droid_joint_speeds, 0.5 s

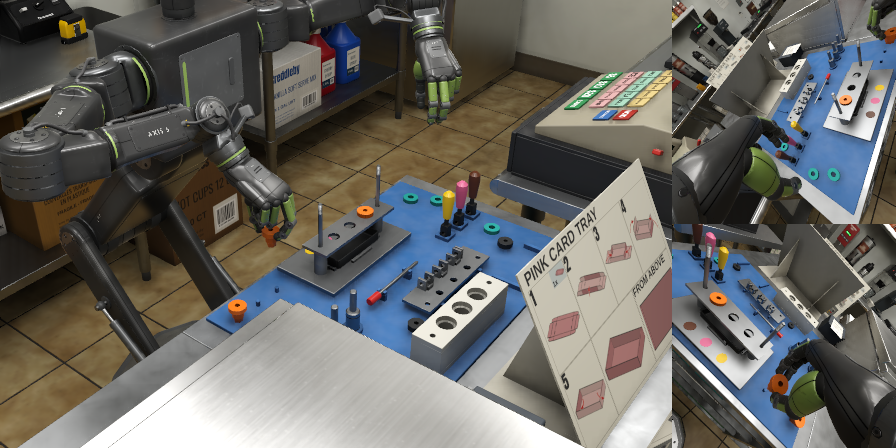R joints 100 58 -100 142 56 -74 77, 375 -151 128, 1 0 -100, 97 23 1, 24, tips 15 25 124, 24 64 125, 7 63 125, -10 41 57, -22 41 52. L joints 93 74 -73 118 94 -70 11, 433 258 221, 0 -1 -100, -82 58 0, 55, tips 15 -12 125, 24 -82 125, 6 -82 125, -10 -40 66, -21 -39 60. Torso joints 381. Base. Camera 1179 -1021 908, -51 67 -55, 79 61 0

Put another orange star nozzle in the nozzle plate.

[0.22, -0.79, 0.22, -0.37, 0.37, -0.29, 0.38, 0.91, 0.000, 0.002, 0.000, -0.002, -0.003, -0.002, -0.002, -0.002, -0.001, 0.000, 0.000, 0.000, -0.001, 0.002, -0.002, 0.01, 0.00, 0.01, 0.00, 0.01, -0.01, 0.00, 0.42, 0.000, 0.000, 0.000, 0.000, 0.000, 0.000, 0.000, 0.000, 0.000, 0.000, 0.000, 0.000, 0.000, 0.000, 0.000, -0.004, 0.000, 0.000, 0.000]
